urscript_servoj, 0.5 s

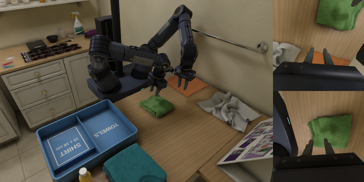R joints -3 43 43 99 -35 76 -27, 369 -9 96, -20 0 -98, 98 0 -20, 35. L joints 10 29 34 99 -37 69 -41, 448 146 113, 0 0 -100, -99 -17 0, 30. Torso joints 450. Base. Camera 964 -587 733, -63 48 -61, 60 80 0
servoj([-0.0439, 0.7452, 0.7565, 1.7283, -0.6176, 1.3234, -0.4761]) # right
rq_move(175) # right
servoj([0.1705, 0.5039, 0.5890, 1.7355, -0.6480, 1.2068, -0.7169]) # left
rq_move(186) # left
set_torso([0.450])
set_base([0.000, 0.000, 0.0000])

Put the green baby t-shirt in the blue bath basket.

servoj([-0.0625, 0.9261, 0.7042, 1.3536, -0.5858, 1.5672, -0.6586]) # right
rq_move(138) # right
set_base([0.000, 0.000, 0.0004])
